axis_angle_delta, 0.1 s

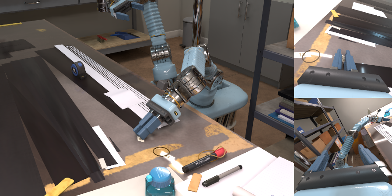R 320 -59 213, -25 96 -7, 92 22 -31, 94. L 702 609 19, 85 2 -53, 2 -100 0, 14. Camera 1118 1307 528, -48 -76 -44, -84 54 -2

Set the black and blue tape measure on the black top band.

right position: 0.0 0.0 0.0
left position: 0.0 0.0 -0.3; rotation: -0.28 0.94 -0.17 0.5
